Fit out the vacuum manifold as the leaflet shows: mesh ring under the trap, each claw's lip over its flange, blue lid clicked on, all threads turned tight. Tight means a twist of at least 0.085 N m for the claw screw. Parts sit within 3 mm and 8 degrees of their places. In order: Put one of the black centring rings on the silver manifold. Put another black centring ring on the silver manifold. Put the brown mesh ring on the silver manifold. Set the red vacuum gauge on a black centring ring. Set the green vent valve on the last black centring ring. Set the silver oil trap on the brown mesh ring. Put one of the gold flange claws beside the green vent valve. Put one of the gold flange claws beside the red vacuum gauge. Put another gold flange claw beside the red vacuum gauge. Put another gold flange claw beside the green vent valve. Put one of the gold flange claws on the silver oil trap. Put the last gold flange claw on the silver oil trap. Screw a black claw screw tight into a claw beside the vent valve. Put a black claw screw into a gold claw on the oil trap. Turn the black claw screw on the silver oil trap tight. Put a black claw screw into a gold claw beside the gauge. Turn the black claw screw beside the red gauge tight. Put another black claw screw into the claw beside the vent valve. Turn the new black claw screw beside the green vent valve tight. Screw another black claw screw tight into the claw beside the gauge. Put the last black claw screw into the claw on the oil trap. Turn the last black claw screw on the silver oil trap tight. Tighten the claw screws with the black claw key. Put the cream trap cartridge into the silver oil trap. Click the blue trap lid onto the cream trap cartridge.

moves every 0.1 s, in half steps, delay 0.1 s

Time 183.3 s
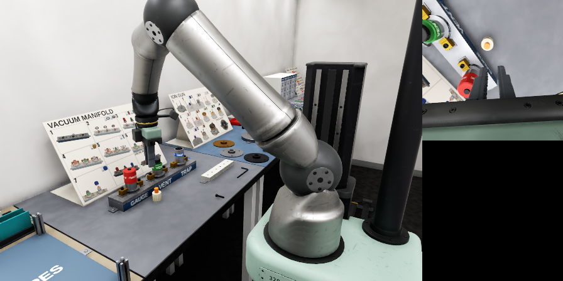C519 R456590461500600500543500410015e484486387

R613500520501558499500
R610500520499558499500
R611500521499558499500
R610502520500558500500
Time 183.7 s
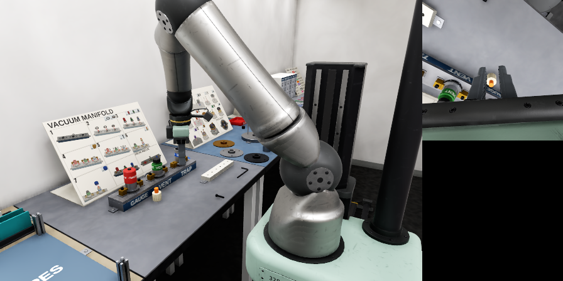C519 R481590465500600500499500400018e488483389

R596512516500550500500
R576528513500538497500
R546558508500524497500
R521584505500512500500
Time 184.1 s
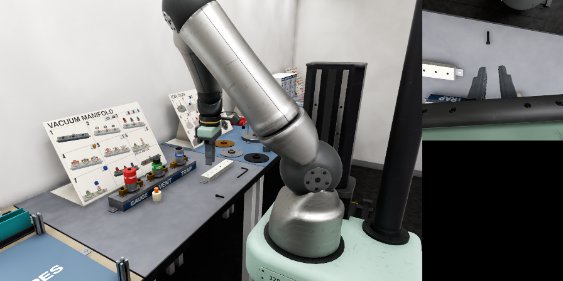C519 R500594469500600500465500406018e487485397

R508596503
R503592500
R499568499
R499542499
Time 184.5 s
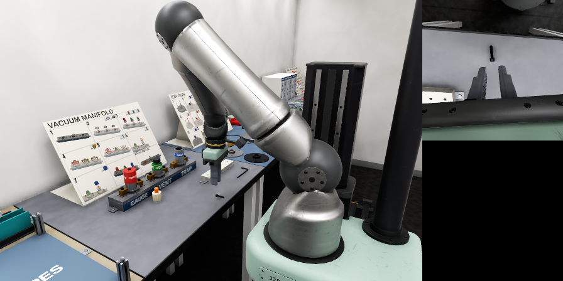C519 R502615469500600499462500407018e482494408

R500520500
hold
hold
hold
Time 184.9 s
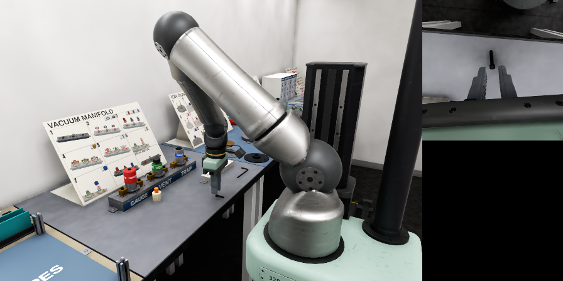C519 R502619469500600500462500407018e481495409

R500510500
R500520500501502499500
R500522500
R500520500
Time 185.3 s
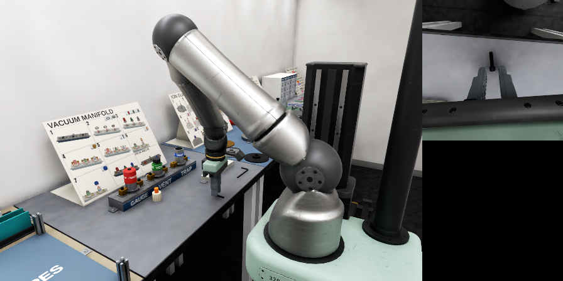C519 R502622469500600500461501408018e480497411

R501512501
R500504500
hold
hold
R500500500499500501482
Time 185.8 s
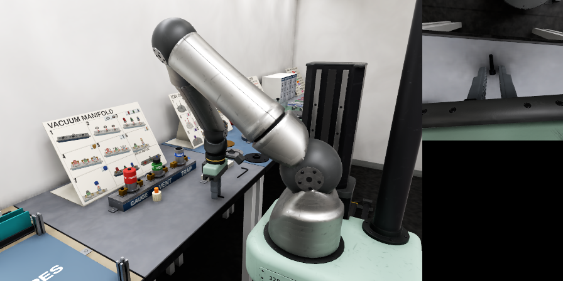C519 R502623469500600501461501408018e480498412

hold
R500500500500500500500
hold
hold
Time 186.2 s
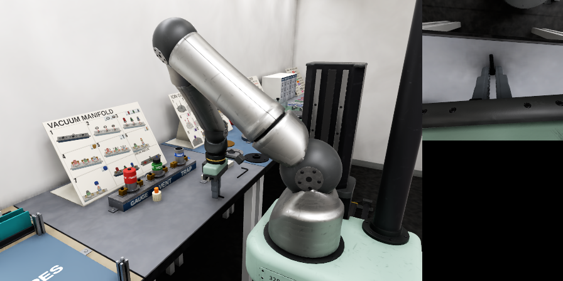C519 R502623469500600500461500408009e480498412

hold
R500482500
R496464498500498500500e504484472
R479450490500490500500
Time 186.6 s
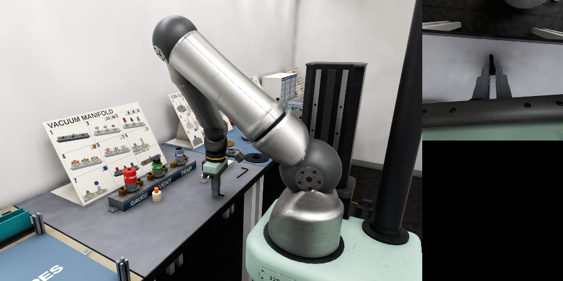C519 R502620469500600500462500408009e481496409

R457448481500480500500
R427466470500466500500
R402488461499452499500
R389498453499446499500
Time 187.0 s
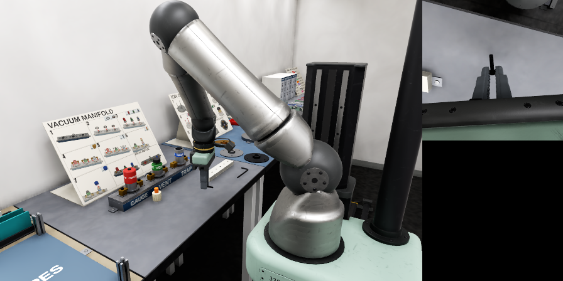C519 R486612462500600500487500401009e481492396

R388500452500446500500
R388500452501446501500
R385500452500446500500
R387500451499446501500
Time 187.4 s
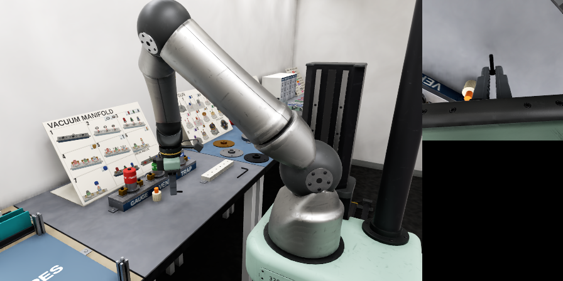C519 R461612452501600500528500404009e477493386

R388500452499446501500
R388500452499446501500
R387502453500446500500
R394502455501448501500
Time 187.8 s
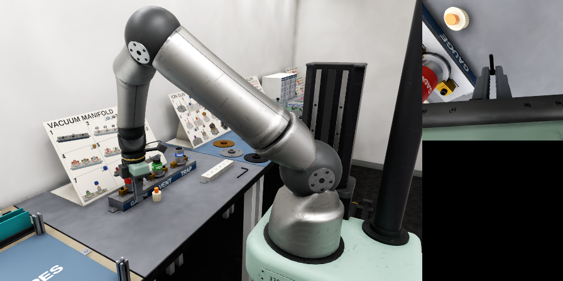C519 R436612441501600500565499424009e473498380

R406504462500454503500
R435518484499464501500
R464530506500476500500
R492534518499488501500
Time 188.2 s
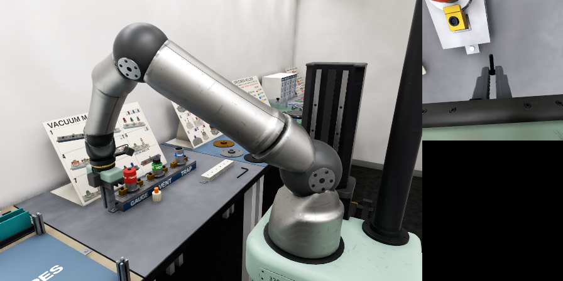C519 R421616437501600500584500446009e468504381

R508528520
R511514520
R508500514
R507484510
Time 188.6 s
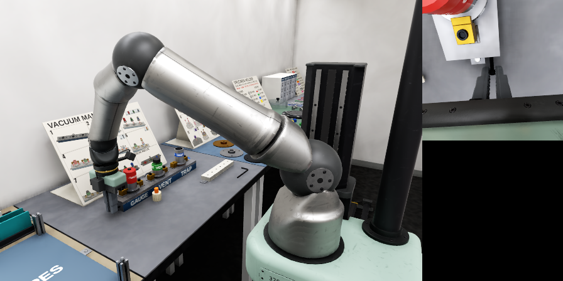C519 R422619441500600499585500447009e467506385

R508474512
R512470519
R515474524
R518482527
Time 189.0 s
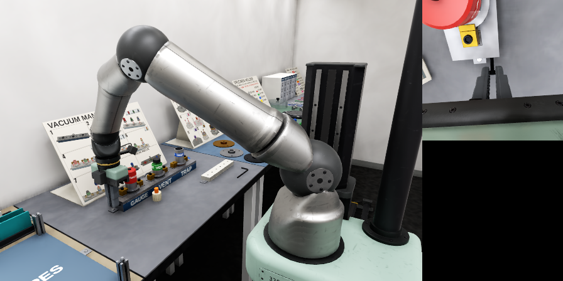C519 R424614443499600499585500447009e470503386

R514488523
R507478510
R500462500
R496438493
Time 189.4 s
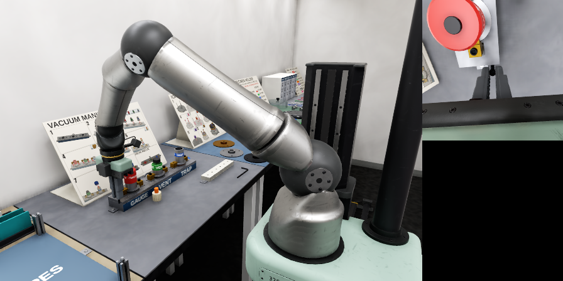C519 R426608446500600500585500447009e472500386

R495418491
R504414507
R515422533
R531444564
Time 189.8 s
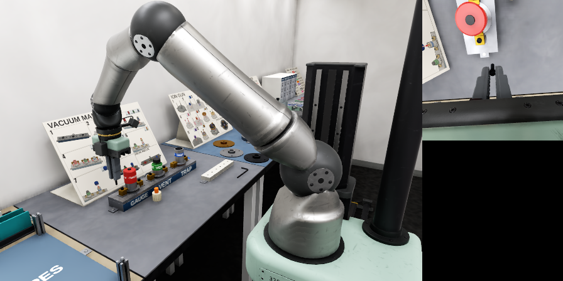C519 R426590448500600500585500447008e478493385

R546468589
R554488603
R555498607
R557502609
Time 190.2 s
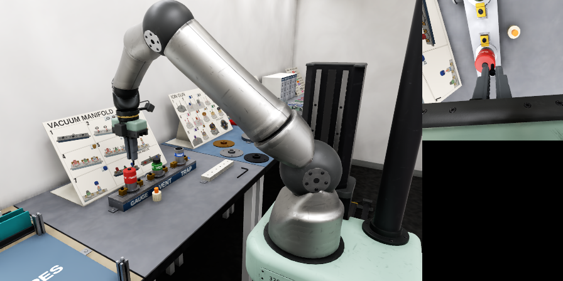C519 R438586470500600499585500447008e480493398

R557500609
R557500609
R555502607
R554504606
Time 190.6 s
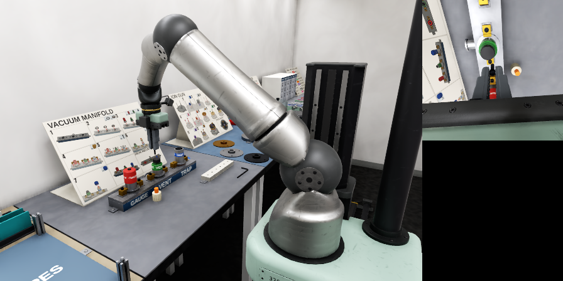C519 R450586494500600499585500447008e481498415

R553510599
R539534576
R524558549
R511558523
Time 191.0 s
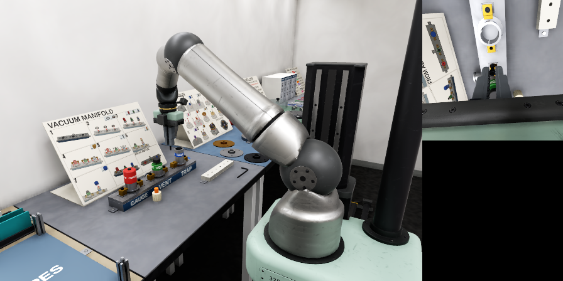C519 R459593511500600499585499447008e483507429

R504542507503500500500
R501522501
hold
hold
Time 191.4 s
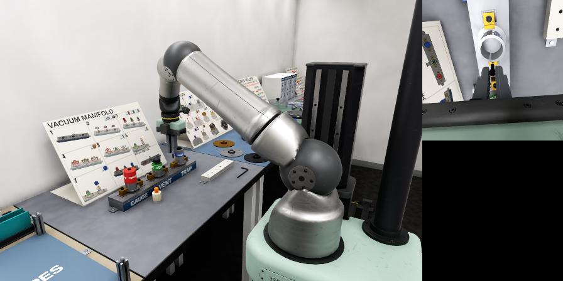C519 R460599512500600500585500447008e482509430

hold
R500510497496500501500e496508504
R500522497493500504500
R500532500
R500534500
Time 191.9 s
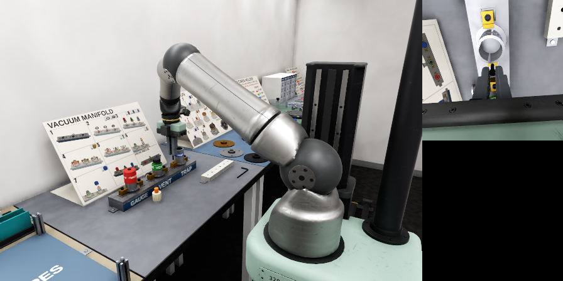C519 R460603512498600497585500447008e482511432

R499530499499500501500
R500524500
R501512501
hold
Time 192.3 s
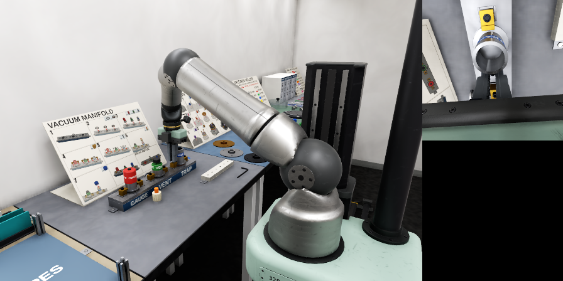C519 R460609512498600496585500447008e481514433

hold
R500500500500500500510
R500500500500500500504
hold
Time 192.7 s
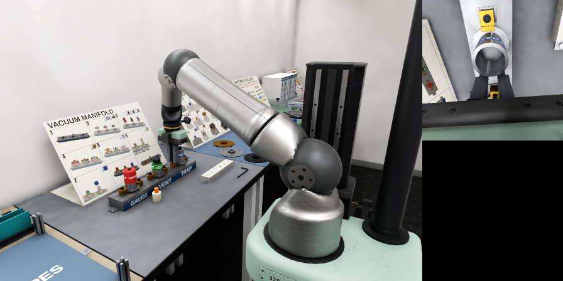C519 R460609512498600497585500447012e481514433

hold
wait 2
R499502490503500497500
R500504483507500496500
R509502497
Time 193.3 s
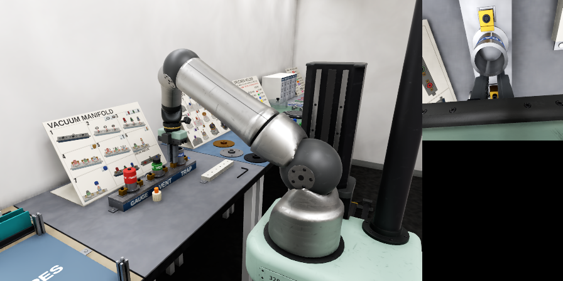C519 R460609511499600499585500447013e480512431

R517500515500500497500
R511500523500500497500
R495500515
R480500491
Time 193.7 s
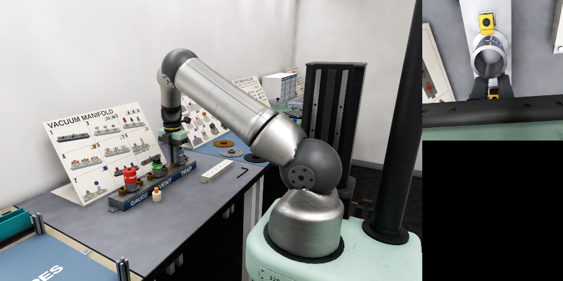C519 R461609513500600500585500447012e480514433

R475500471
R485500470
R505500485
R522500509
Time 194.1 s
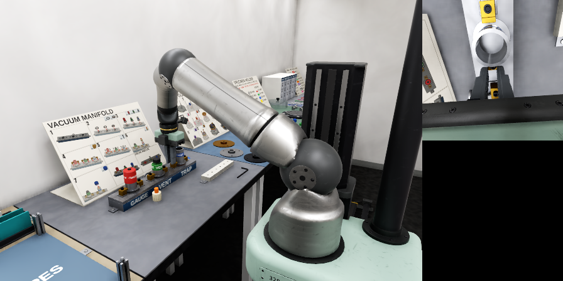C519 R458609509501600500585500447012e479512429

R522498529
R513500534
R498500518
R479500490
